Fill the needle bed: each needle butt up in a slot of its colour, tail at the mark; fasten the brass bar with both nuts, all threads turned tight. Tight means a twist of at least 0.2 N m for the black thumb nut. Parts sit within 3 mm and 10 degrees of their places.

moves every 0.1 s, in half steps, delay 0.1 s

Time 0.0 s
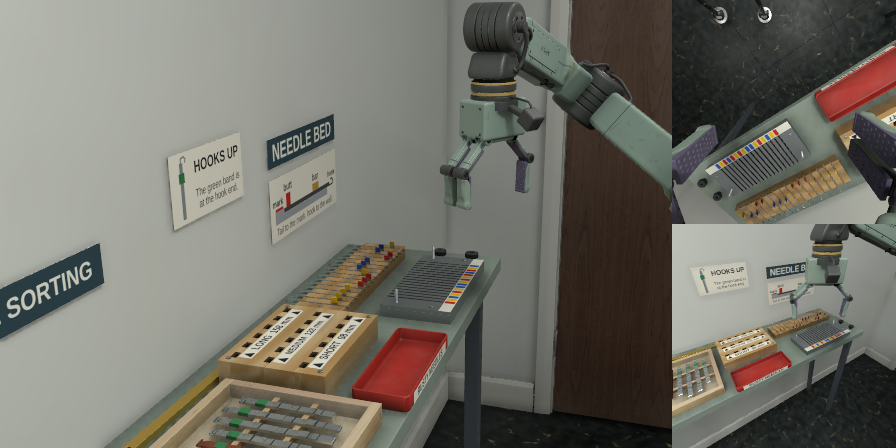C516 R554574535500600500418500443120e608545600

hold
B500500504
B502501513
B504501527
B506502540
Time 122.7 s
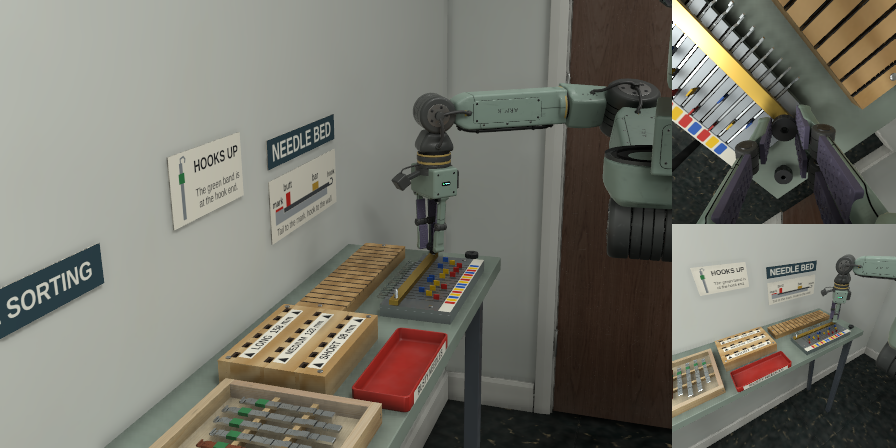C516 R542615617500600500478500598023e633555620

R500500503500620500500
R500500503500622500500e500502500
R500500503500622500500
R500500503500622500500e500508503
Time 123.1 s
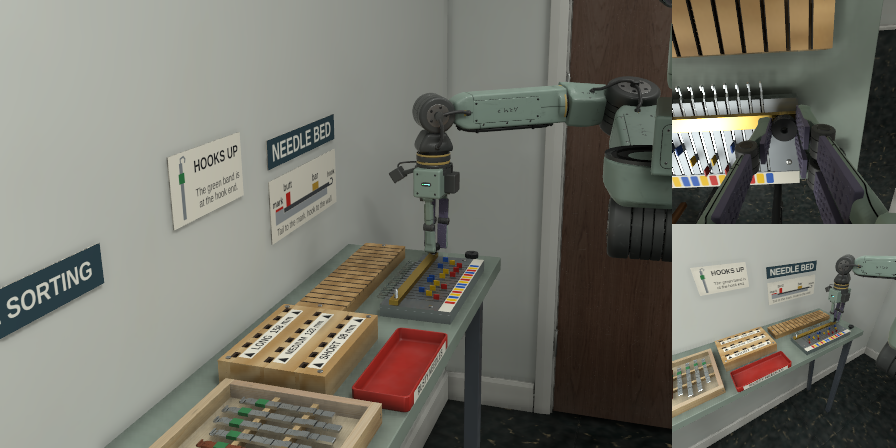C516 R542615617500600500560500580023e633554619

R501500501500622500500e501504501
R501500501500622500500e500514506
R501500501500624500500e503500500
R501500501500622500500e501504501
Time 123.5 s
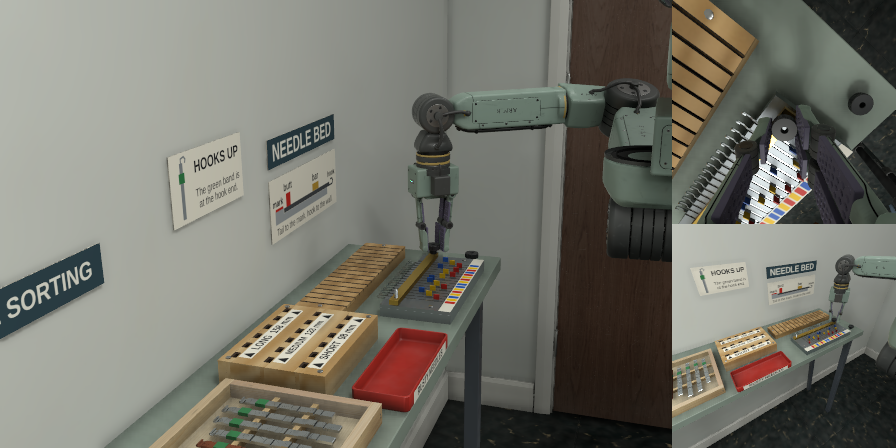C516 R542615617500600500600500504023e633555620

R501500501500620500500e503500500
R501500501500622500500
R501500501500622500500
R501500501500612500510e502476490
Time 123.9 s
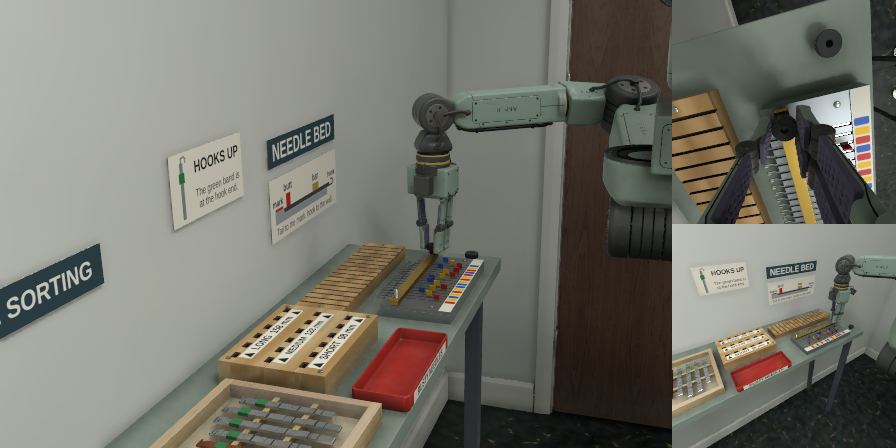C516 R542615617500600500567500426023e633552618

R501500501500572500508
hold
hold
R499500499500500500500
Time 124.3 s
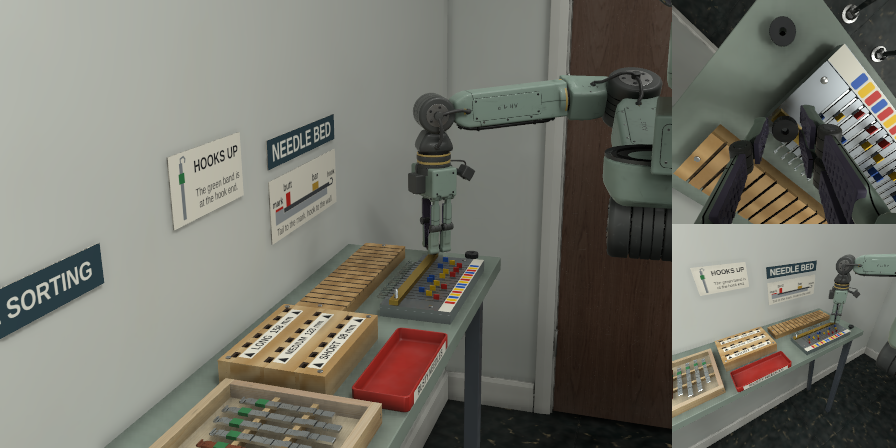C516 R543615618500600500540500408031e633550618

hold
hold
hold
R500498500500450500500e501526510
R500498500500402500500
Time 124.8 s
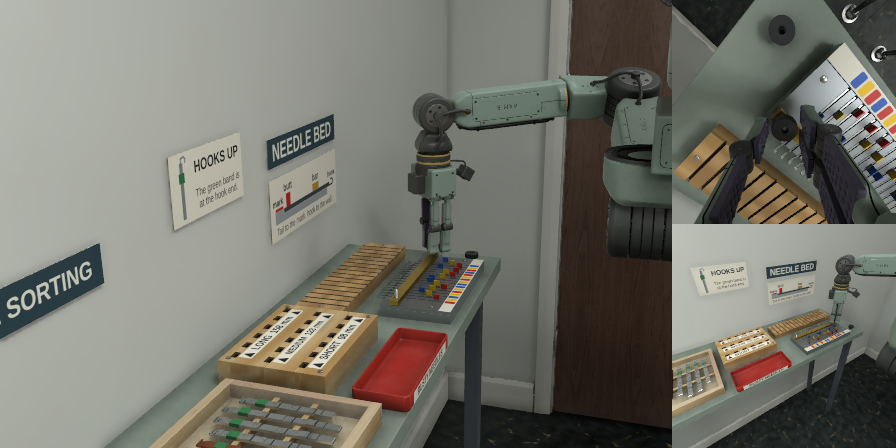C516 R542615617500600500551500414031e633552619

R500502500500380500500
R500502500500378500500
R501500499500380500500
R500500500500380500500
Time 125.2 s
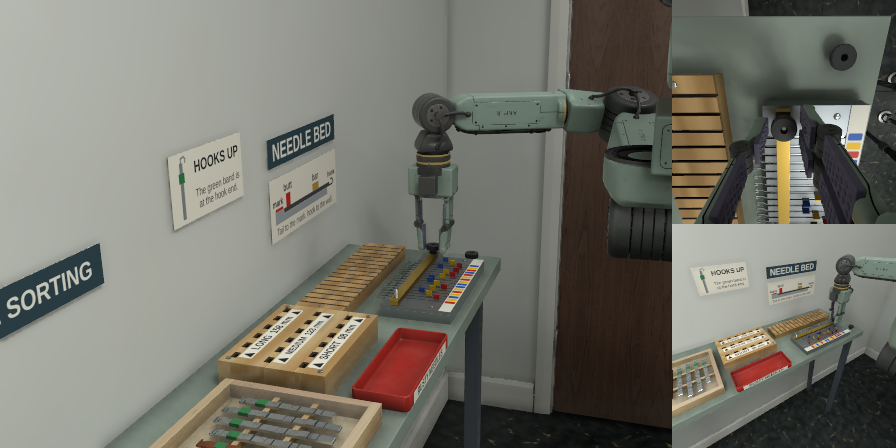C516 R542615617500600500599500483031e632560621

R500500500500378500500
R500500500500378500500e494542511
R500500500500380500500
R500502500500378500500e499506501
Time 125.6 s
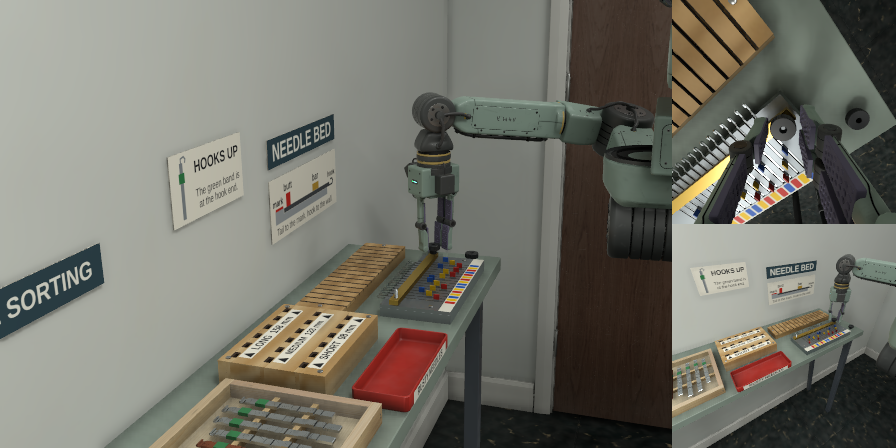C516 R542615617500600500576500565031e631569624

R500500500500382500500e501492499
R500500500500382500500
R500500500500380500500e500502500
R500500500500378500500e501496499
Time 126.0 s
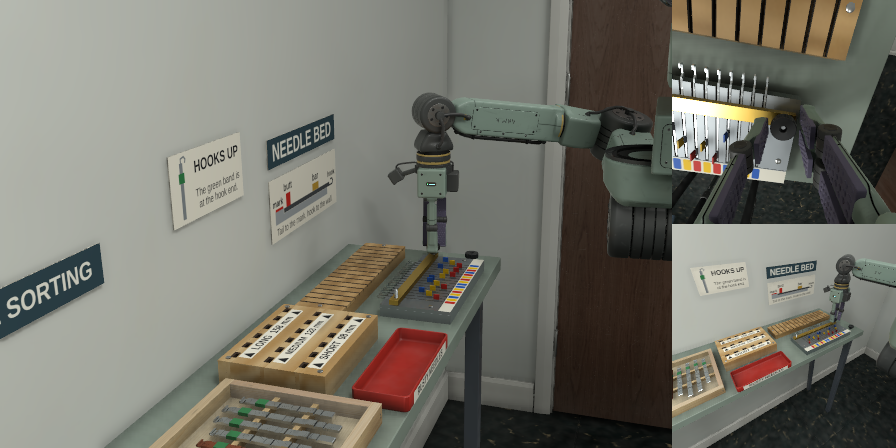C516 R542615617500600500499500600031e631568624

R500500500500378500500
R500500500499380501500e501494499
R500502500500378500500
R500500500500378500500e501506501
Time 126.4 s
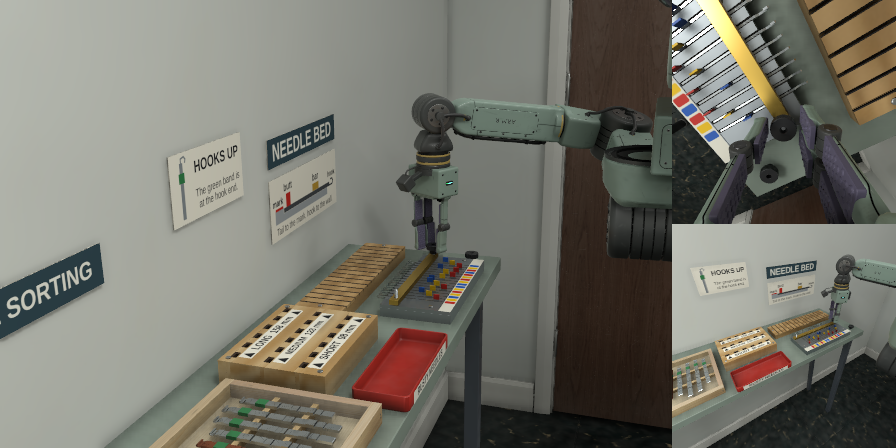C516 R543615618500600500422500563031e632568624

R499500499500380500500e501494499
R500500500500378500500e501494499
R500498500500380500500
R500500500500380500500e500500500
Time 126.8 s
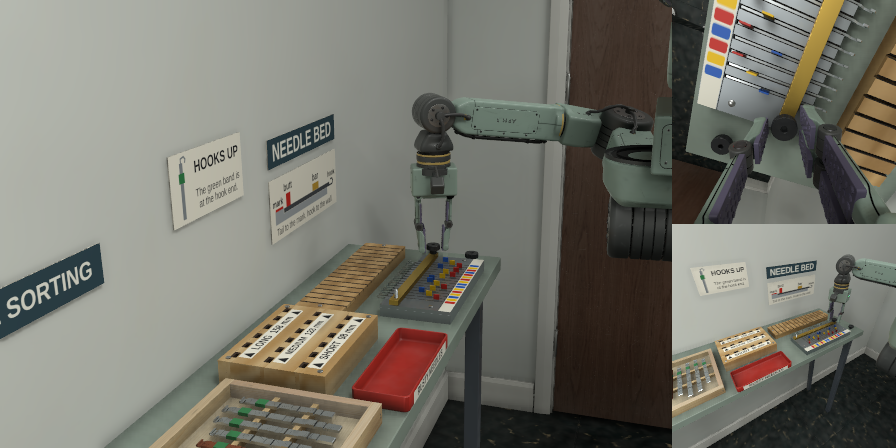C516 R542615617500600500402500480031e631569624

R500502500500382500500e503490497
R501500501500378500500
R500500500500378500500
R500500500500386500469
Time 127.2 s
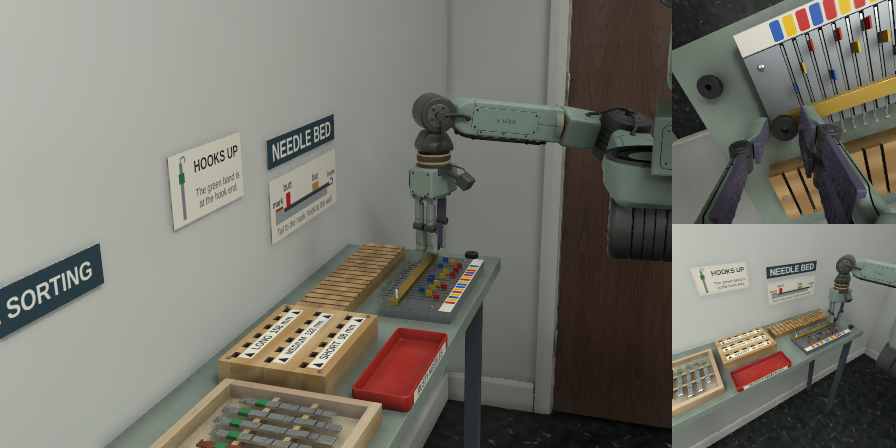C516 R542615617500600500451500413031e631571624

R500500500500426500500
R500500500500470500500
hold
hold
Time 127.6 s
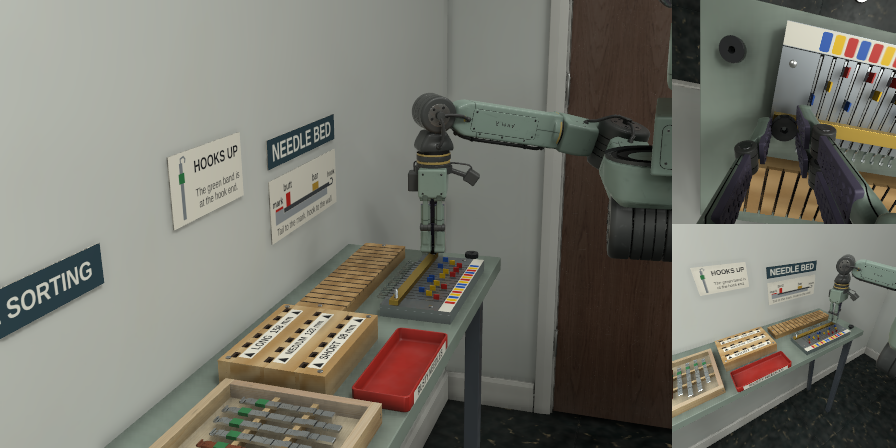C516 R542615617500600500482500402024e630573625

hold
hold
hold
R500500500500548500500
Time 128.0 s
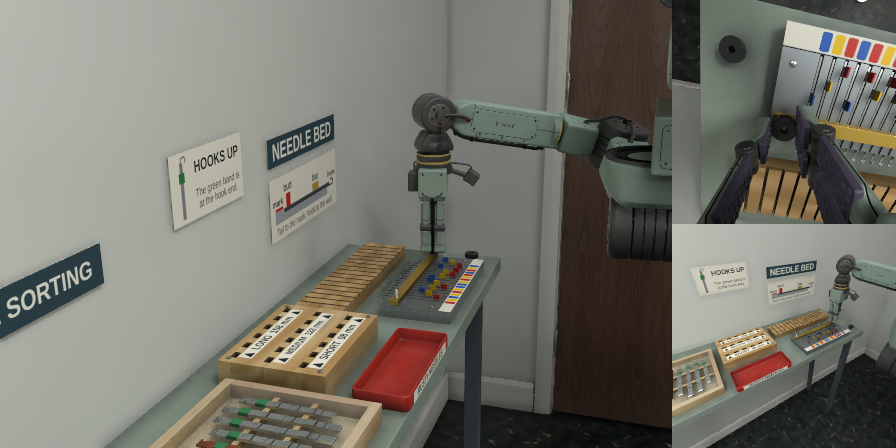C516 R542615617500600500482500402023e631573625

R500500500500598500500
R500502500500620500500
R500502500500618500500
R499502501500620500500
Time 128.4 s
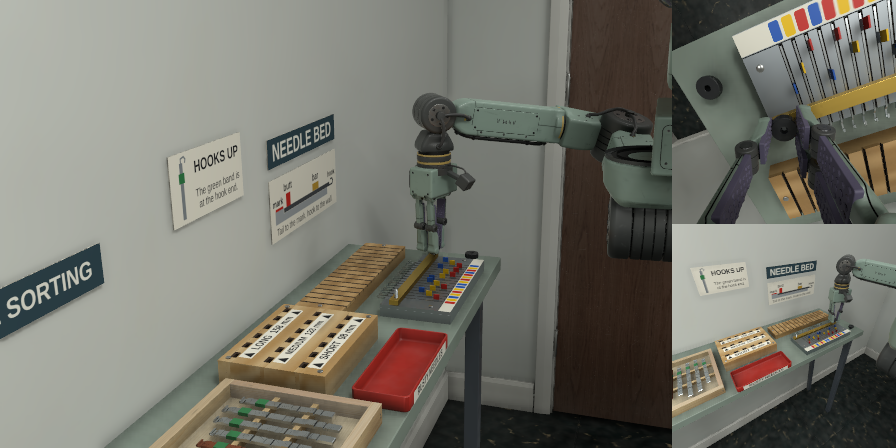C516 R542615617500600500425500434023e631569624

R499502501500620500500
R499502501500622500500
R499502501500620500500e502456487
R499500501500622500500
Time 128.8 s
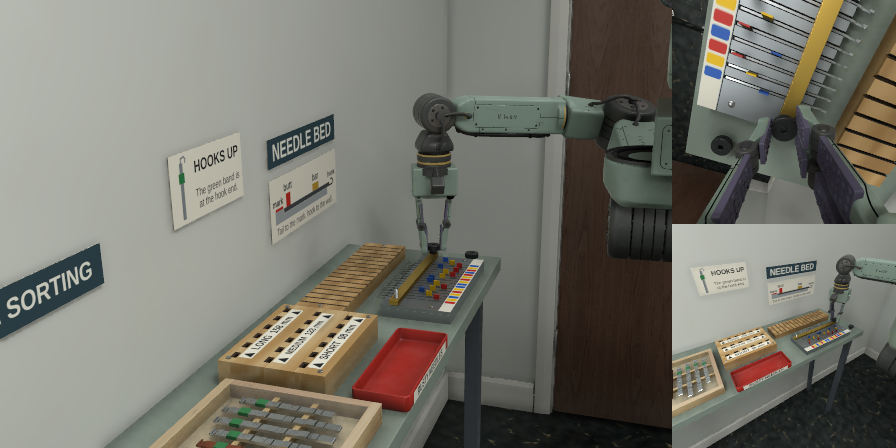C516 R542615617500600500403500525023e633560621

R500500503500620500500
R500500503500620500500e500486494
R500500503500624500500e499494499
R499500501499622499500e497498500
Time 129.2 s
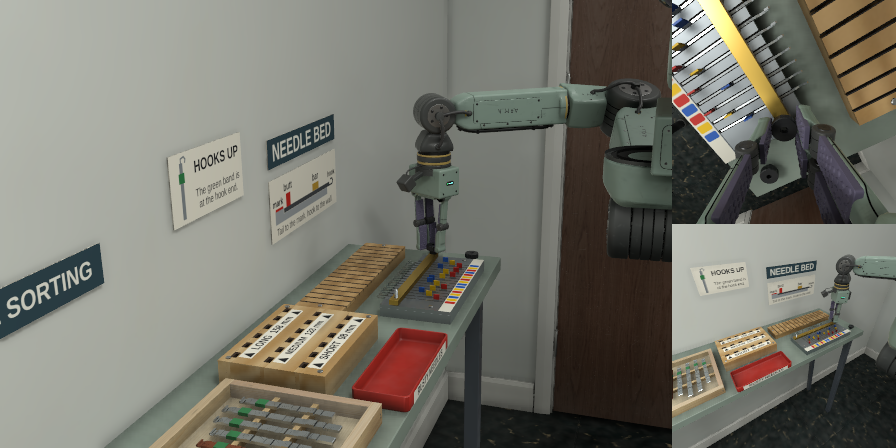C516 R542615617499600500458500591023e633556620

R501500501499620499500e499502501
R501500501500620500500e499496499
R501500501500622500500e501504501
R501500501500622500500
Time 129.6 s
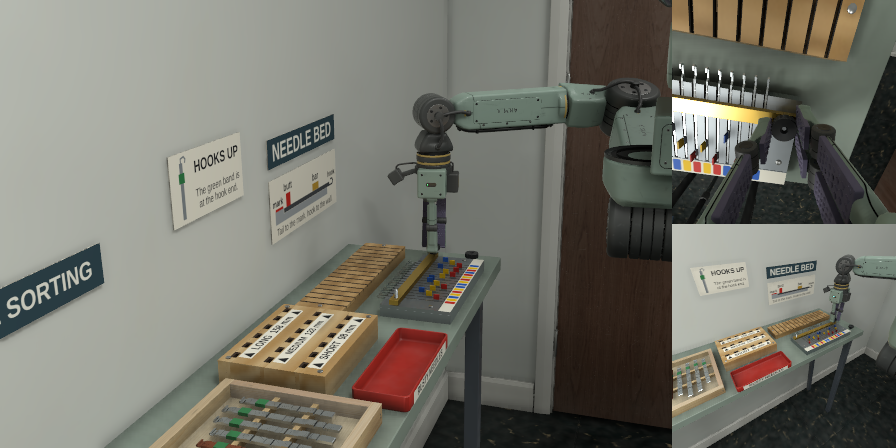C516 R542615617500600500531500595023e633555620

R501500501500622500500e499504501
R501500501500620500500e499504501
R501500501500622500500e499512504
R501500501500622500500e501498499
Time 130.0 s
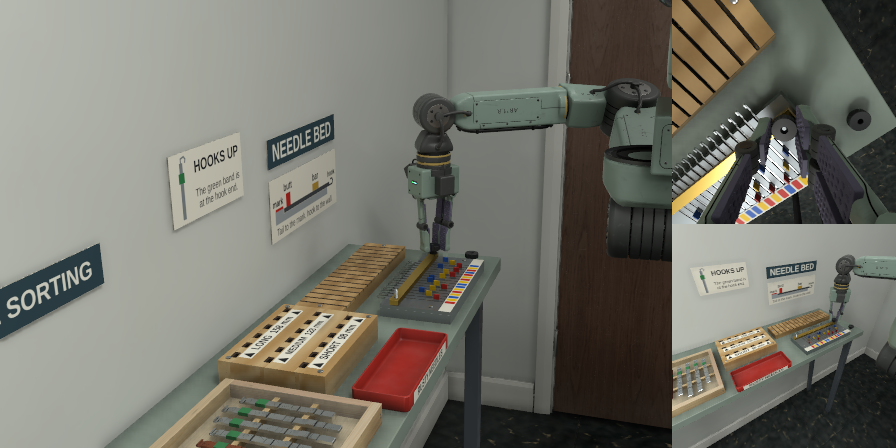C516 R542615617500600500593500537023e633555620

R500500500500622500500e500500500
R500500500500620500500e500500500
R500500500500622500500
R500500500500620500500
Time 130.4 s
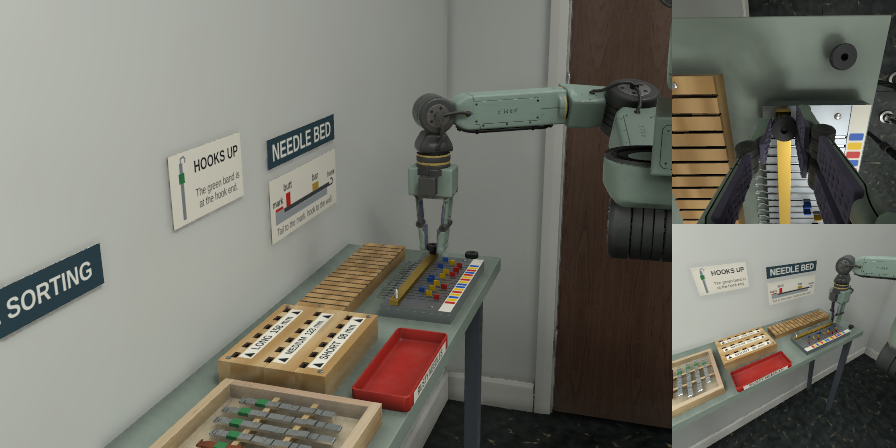C516 R542615617500600500582500443023e633554619

R500500500500612500510e503492497
R500500500500572500507
R500500500500530500500e500514506
hold
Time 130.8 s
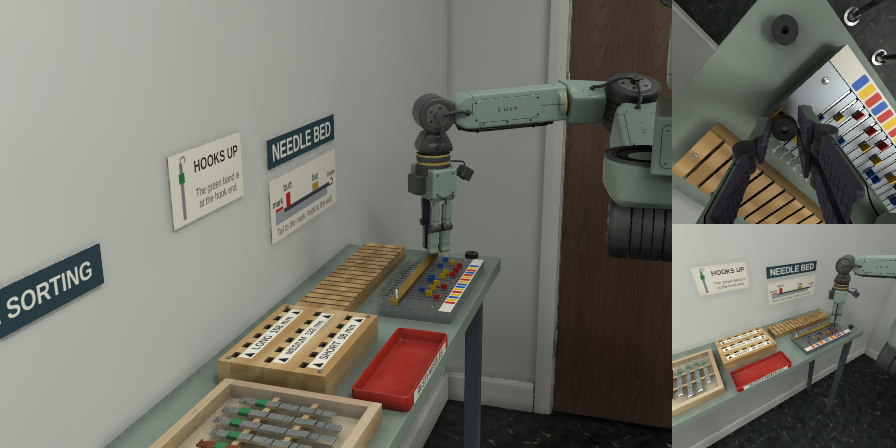C516 R542615617500600500541500409031e633553619

R500500500
hold
hold
R500500500500452500500
R500500500500404500500
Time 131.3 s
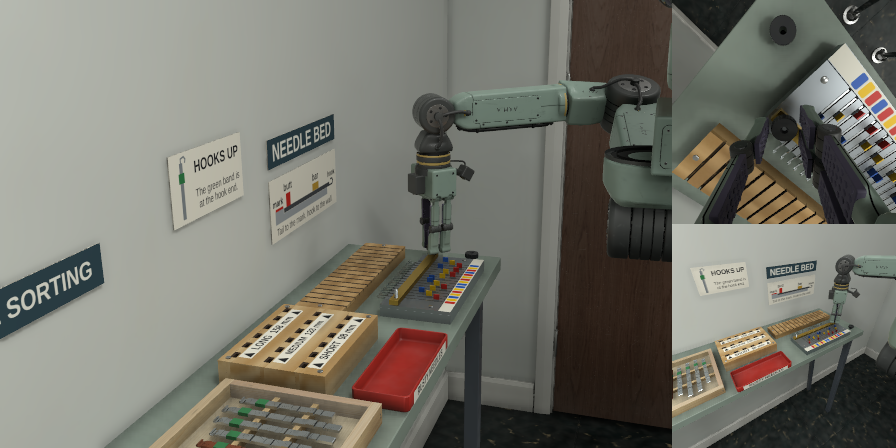C516 R542615617500600500544500410031e633555619

R500500500500382500500
R500500500500380500500
R500500500500380500500e496542513
R500500500500380500500
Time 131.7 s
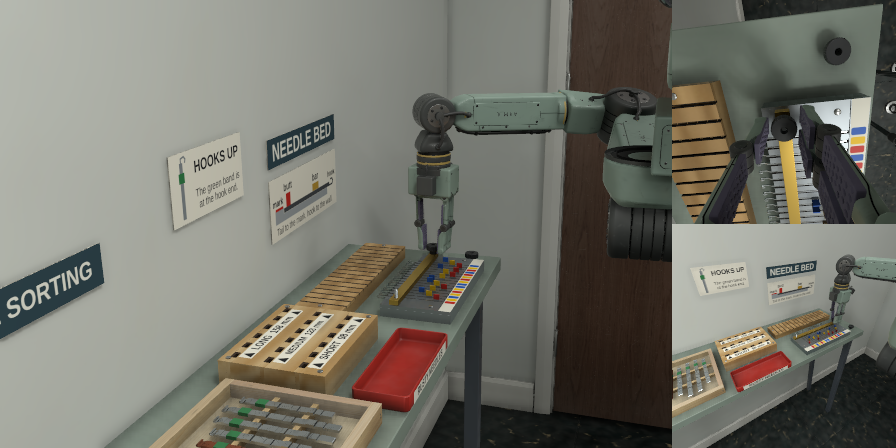C516 R542615617500600500596500473031e632563622

R500502500500378500500
R500500500500380500500
R500500500500380500500e499504501
R500500500500376500500
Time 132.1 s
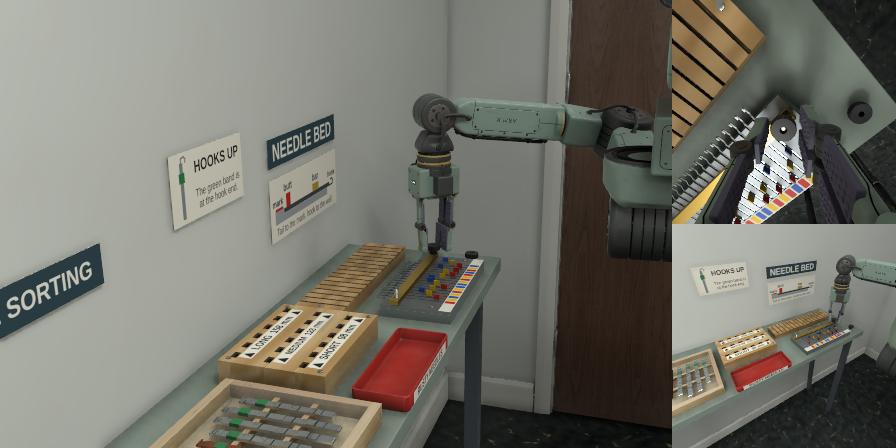C516 R542615617500600500582500557031e632568623

R500500500500378500500
R499500499500380500500e501494499
R500502500500380500500e503486497
R501500501500380500500
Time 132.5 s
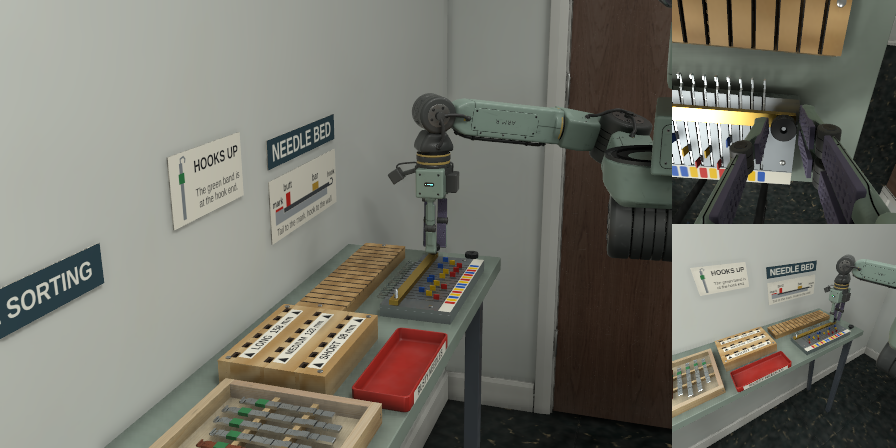C516 R542615617500600500508500600031e632568623

R500500500500380500500e500500500
R500500500500380500500e501494499
R500500500501380501500
R500500500500378500500e503500500
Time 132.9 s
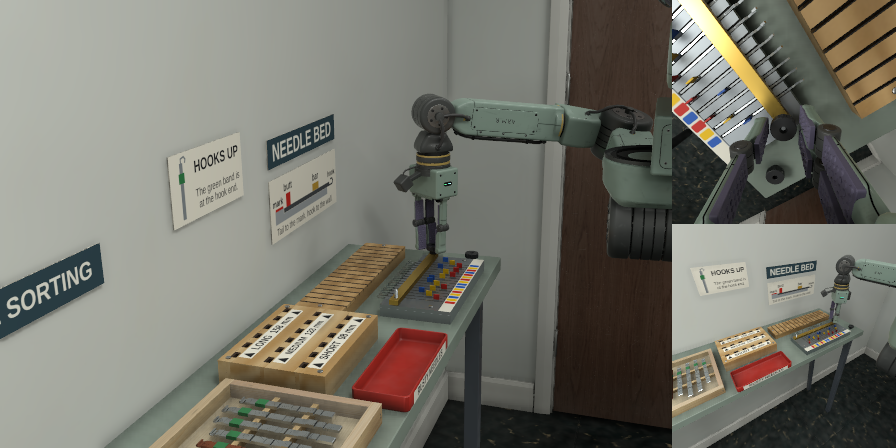C516 R542615617500600500429500571031e631569624

R500502500500378500500e501496499
R500498500500378500500
R500498500500380500500e501492499
R500500500500378500500
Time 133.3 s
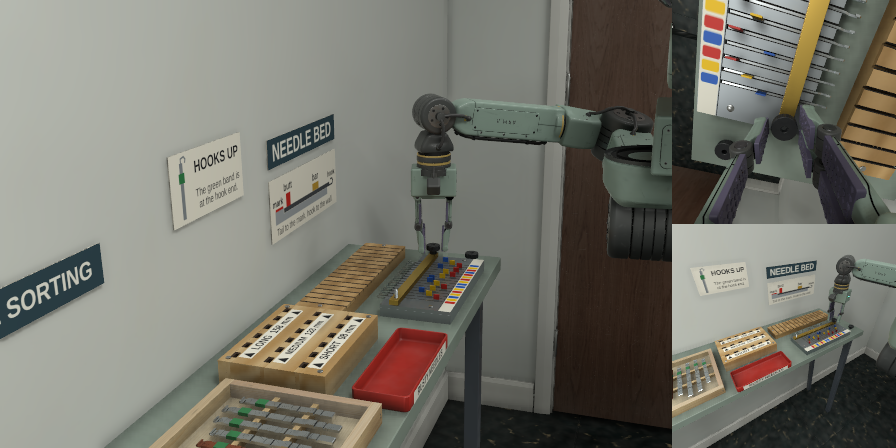C516 R542615617500600500400500490031e631568624

R500500500500380500500e497512503
R499502499500380500500e499494499
R500502500500378500500
R501500501500386500470e499506501
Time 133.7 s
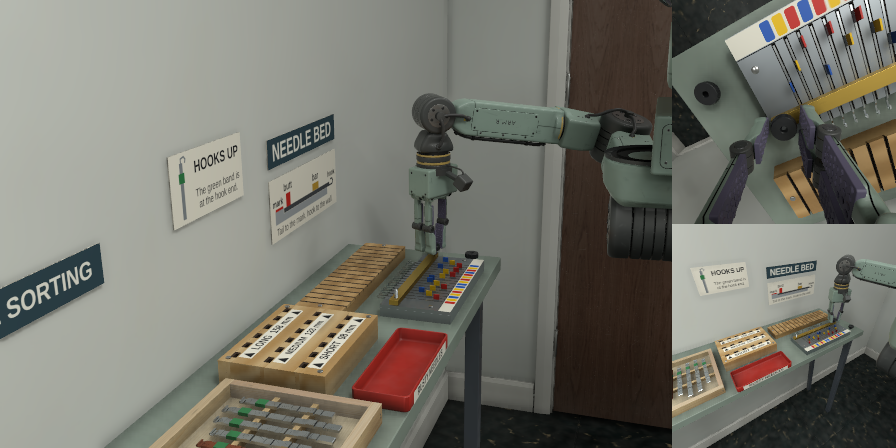C516 R542615617500600500443500418031e631568624

R500500500500426500500
R500500500500470500500
hold
hold
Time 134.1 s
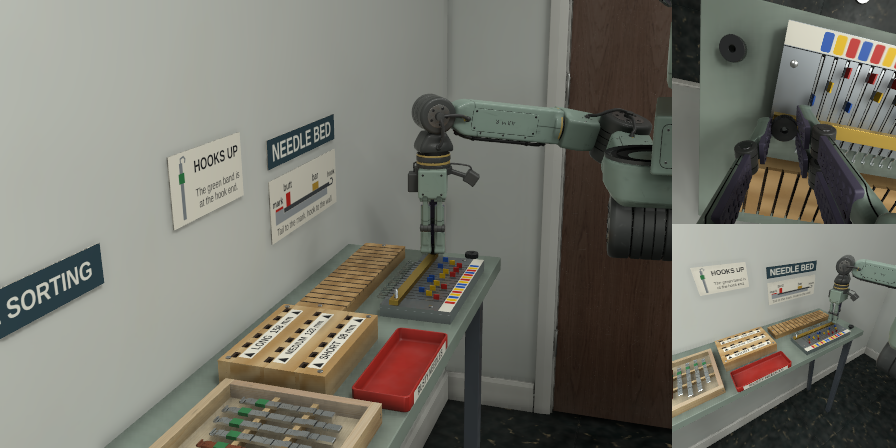C516 R542615617500600500484500401024e631570624

hold
hold
hold
R500500500500548500500
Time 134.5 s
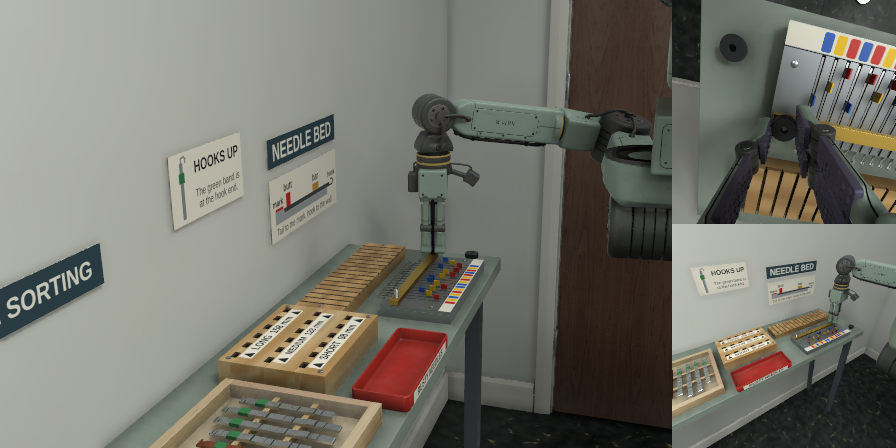C516 R542615617500600500484500401023e631570624

R500500500500596500500
R500500500500618500500
R500500500500620500500
R500500500500620500500
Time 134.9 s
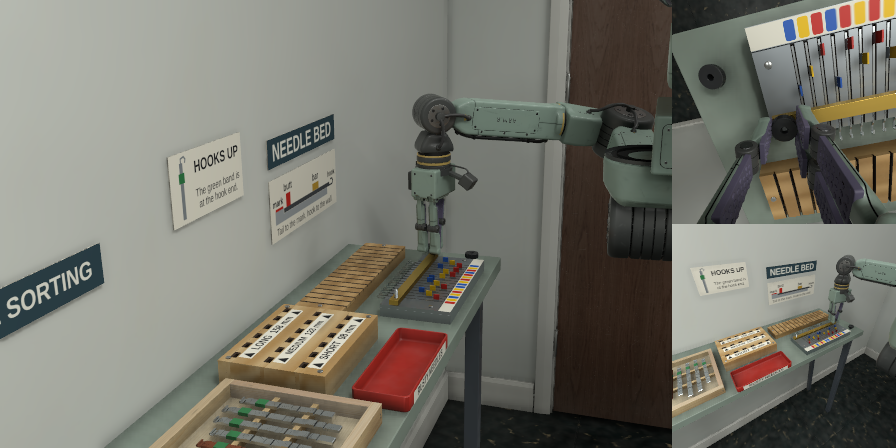C516 R542615617500600500435500424023e632566623

R500500500500620500500
R500500500500618500500e502460487
R499500501500620500500
R499500501500618500500e499472490
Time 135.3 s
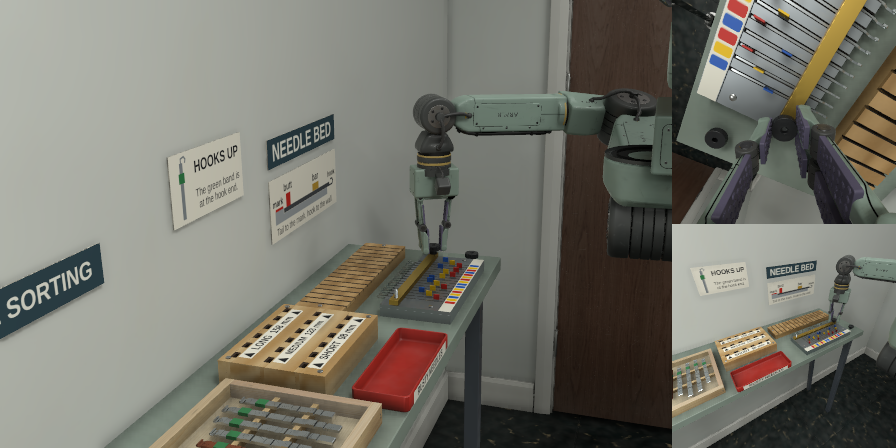C516 R542615617500600500401500510023e633557620

R499500501500620500500e500492497
R499500501500618500500
R499500501500616500500e499504501
R499500501500618500500e497506503
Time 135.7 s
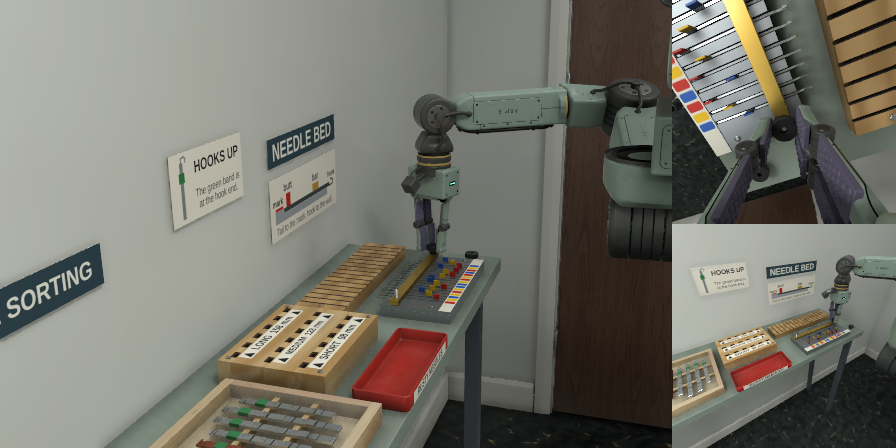C516 R542615617500600500443500582023e633555619

R500500503500618500500e499512504
R500500503500620500500
R500500503500620500500e500500500
R501500501500618500500e501502501
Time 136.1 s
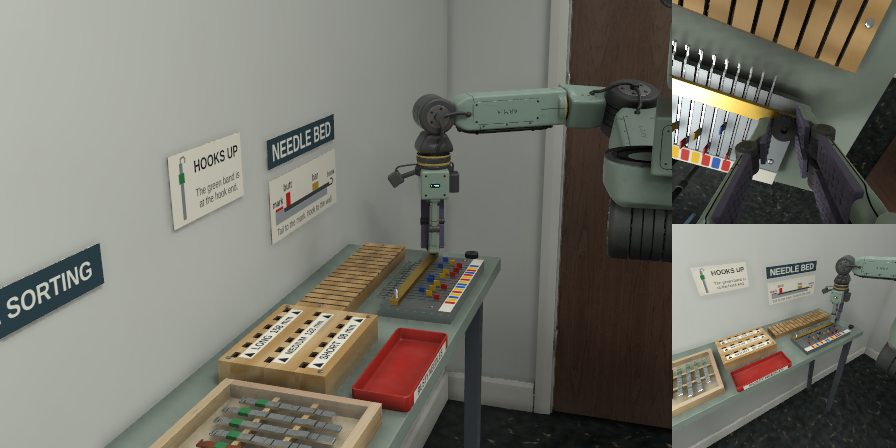C516 R542615617500600500525500597023e633555619

R501500501500620500500e501510504
R503500500500624500500e501504501
R500500503500620500500e500494497
R503500500499604499500e499504501
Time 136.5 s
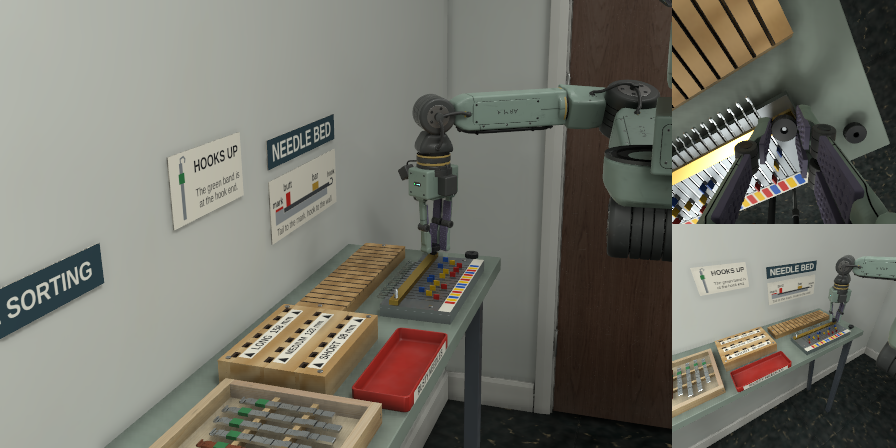C516 R542615617499600500584500554024e633556620

R501500501500590500500
R501500501500580500500e500492497
R501500499500580500500e500500500
R500500500501578499500e499510504
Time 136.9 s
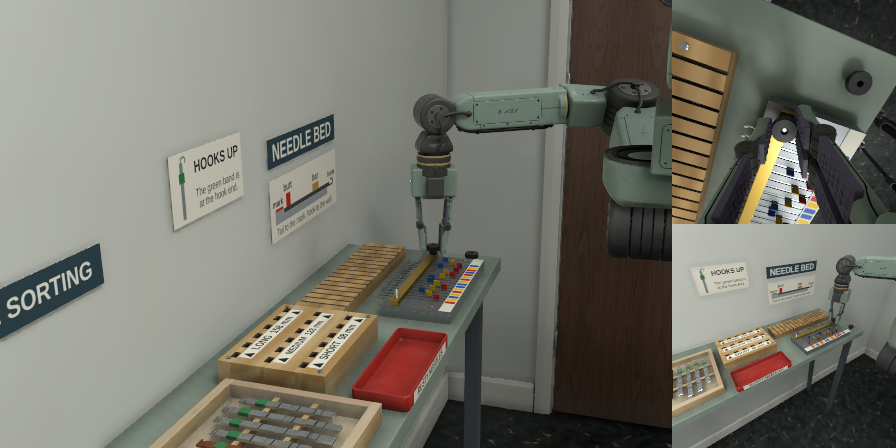C516 R542615617499600500599501483024e633555620

R501500501500578500500
R500500500500578500500
R500500500499574499500
R500500500499548499500
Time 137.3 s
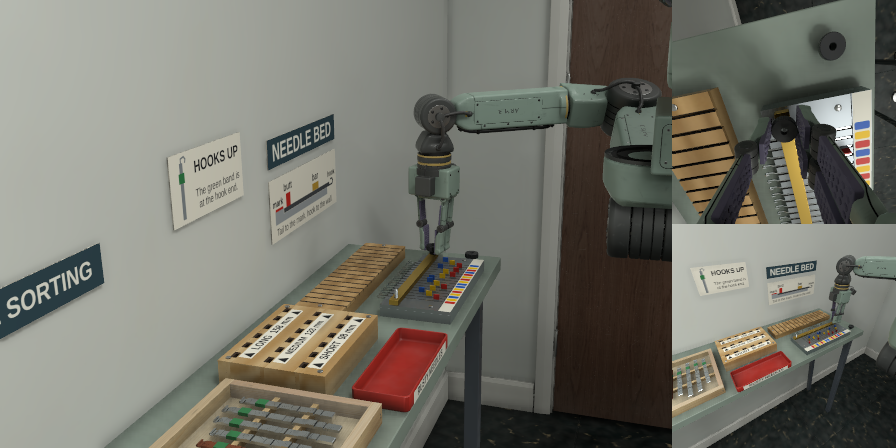C516 R542615617500600500575500433024e633553619

R501500501500518500500
hold
hold
R500500500500500500510
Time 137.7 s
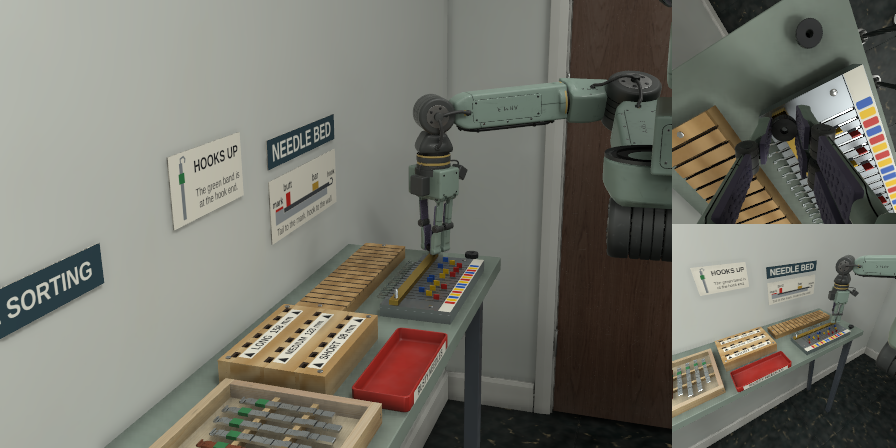C516 R542615617500600500565500424023e633552618

hold
hold
hold
hold
hold
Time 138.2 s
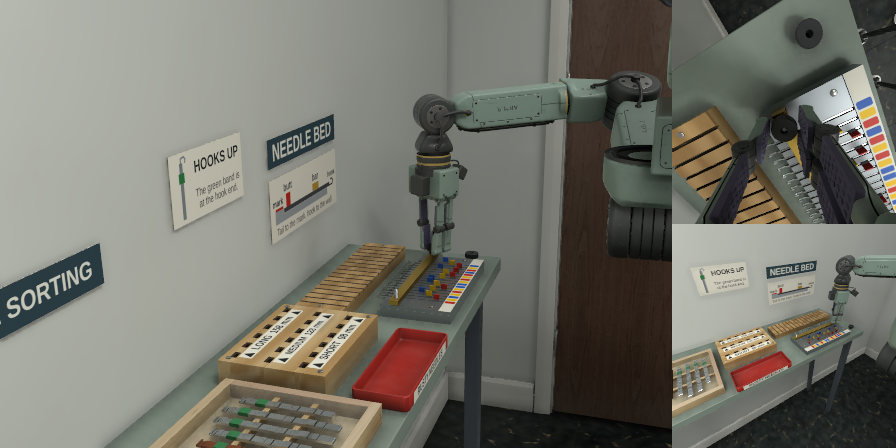C516 R542615617500600500565500424032e633552618

hold
hold
R503490500500498500503
R506472503500496500500
R523462512500480500500e520500495
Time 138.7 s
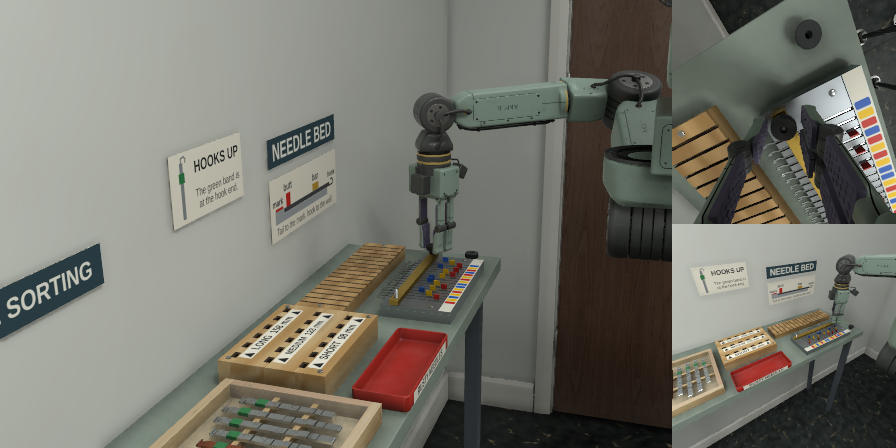C516 R543613618500600500566500425036e634551618

R545466523500458500500e542516495
R568480532500438500500
R579498538500424500500
R573518535500430500500
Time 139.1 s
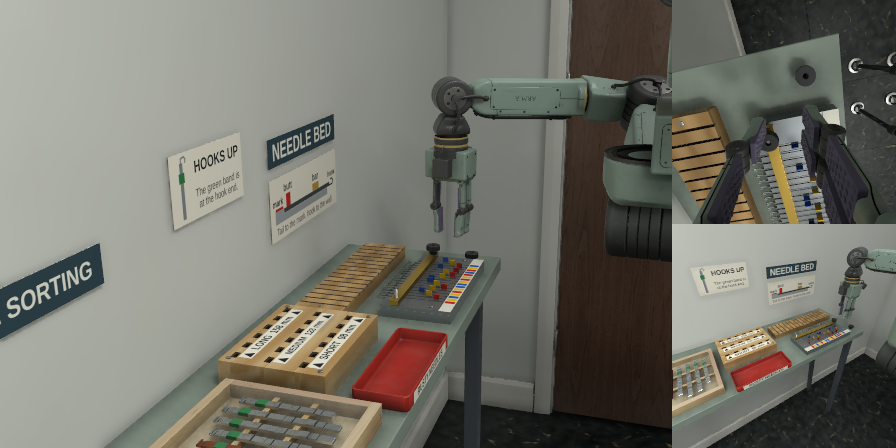C516 R555608623499600500590500456036e645556616

R552538525500450500500
R527542513501474499500
R510536504501488499500
R503520500
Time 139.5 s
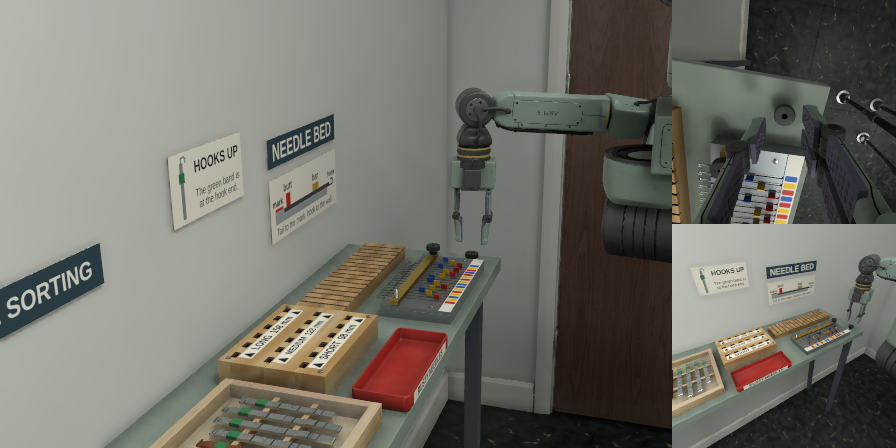C516 R563616627499600500598501480036e652563615

R500508500
hold
R499500499
hold
R500502500
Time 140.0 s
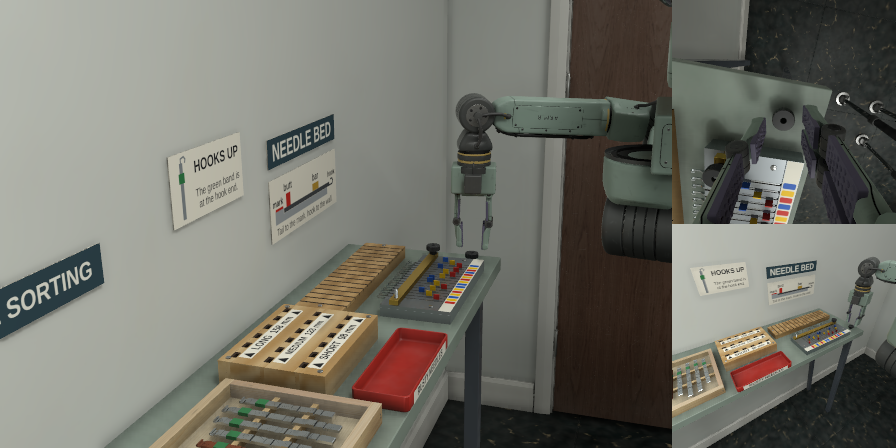C516 R563617627500600500598500480036e652564615

R500508500
R499516501
R497524500
R497526500
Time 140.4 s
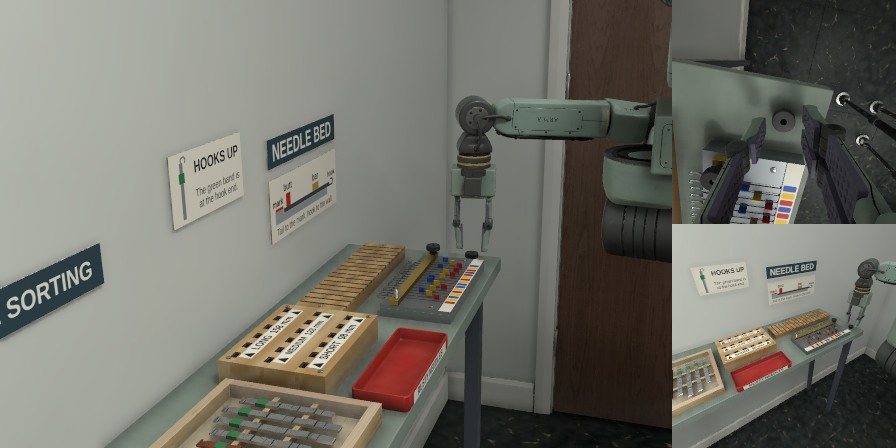C516 R563619627500600500598500480036e652565616

R500522500
R500512500500500500464
hold
hold
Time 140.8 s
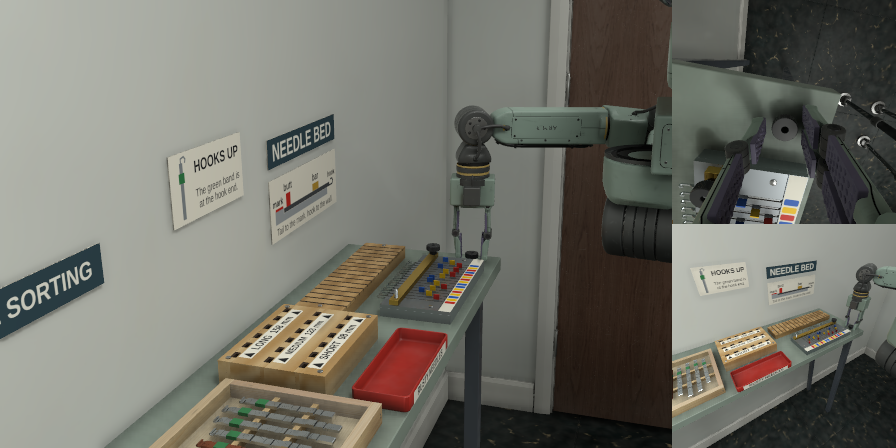C516 R562623627500600500598500480035e652566616

hold
hold
hold
hold
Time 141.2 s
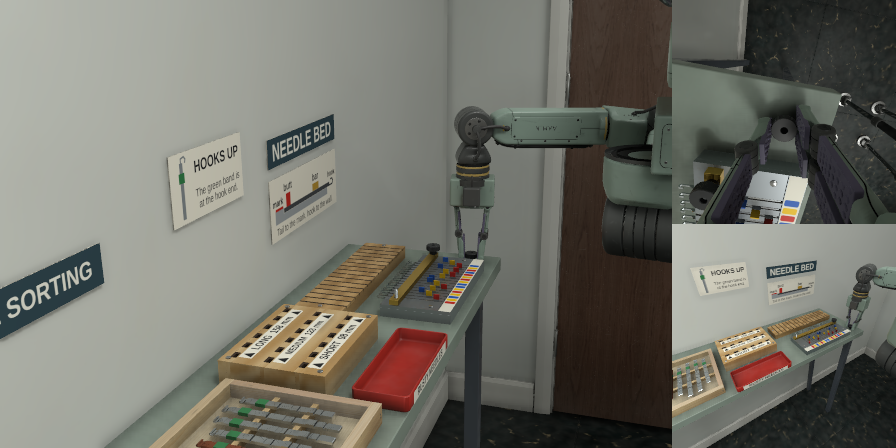C516 R562623627500600500598500480023e652566616

hold
hold
hold
R500478500
R500454500500498500500
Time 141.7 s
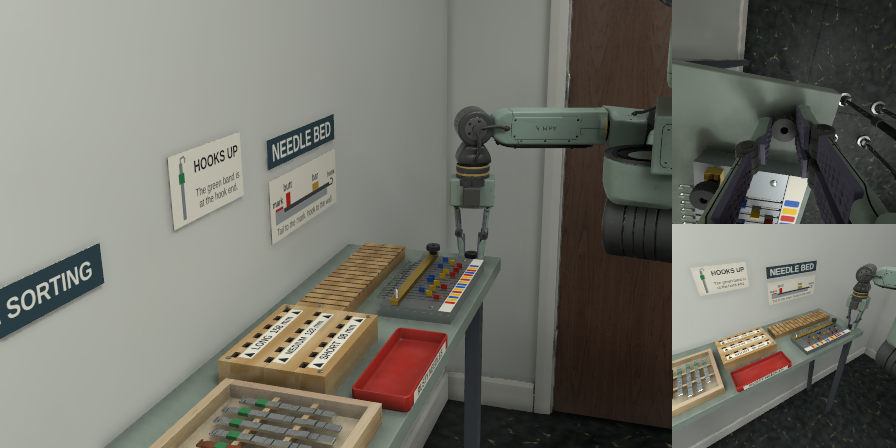C516 R562623627500600500598500480023e652566616

R497434494500486500500
R490432484500468500500e484482501
R480454472500440500500
R474480462499416499500
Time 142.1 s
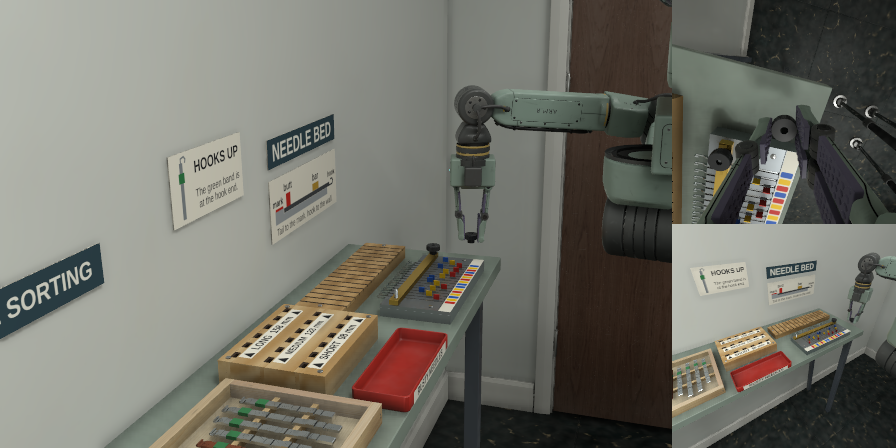C516 R561610625499600500600501496023e650562616

R471498456499402499500e469502514
R469500452500394500500e470492510
R469500449501392501500e469506514
R468500450499392501500e463512517
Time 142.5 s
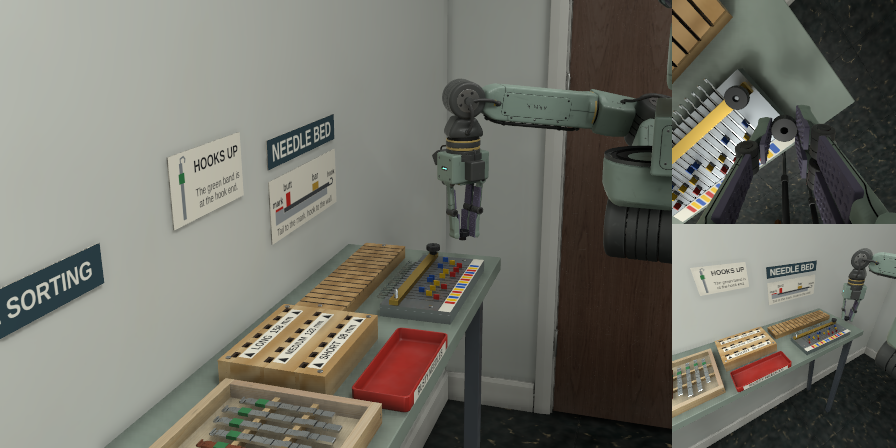C516 R555609615500600500577500563023e643563619

R468502450499390501500e465494510
R469500452500392500500e460496511
R468498450500392500500e455512517
R467500452500392500500e455498511
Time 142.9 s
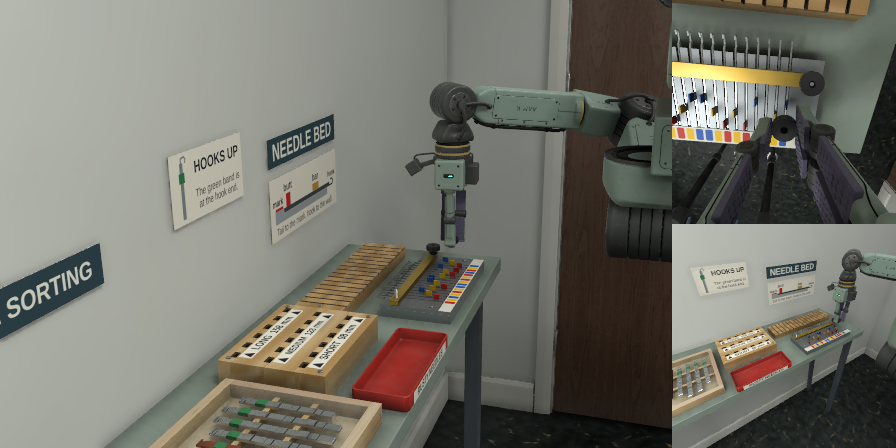C516 R548609605500600500509500600023e634564622

R467500452500392500500e455494508
R469498449500390500500e449506511
R469500449499390501500e453498507
R469502452499392501500e453494504
